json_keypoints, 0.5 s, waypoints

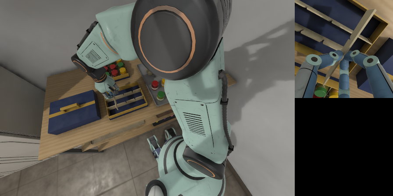R 389 261 935, -1 -5 -100, 4 100 -5, 0, tips 0 -10 146, 6 4 146, -6 4 146. Base. Camera 36 185 1433, 44 -19 -88, -39 -92 0
{"arm": {"points": [390.3, 266.4, 1055.1, 389.0, 250.9, 935.7, 389.9, 270.9, 934.7], "thumb": [0.0, -9.9, 146.1], "index": [5.7, 3.9, 145.8], "middle": [-5.7, 4.0, 145.7]}, "base": [0.0, 0.0, 0.000]}

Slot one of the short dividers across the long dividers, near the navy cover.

{"arm": {"points": [387.3, 272.8, 1039.7, 387.0, 257.8, 920.2, 387.3, 278.0, 919.4], "thumb": [0.0, 2.6, 139.6], "index": [-8.6, -4.9, 136.2], "middle": [8.7, -5.0, 135.5]}}
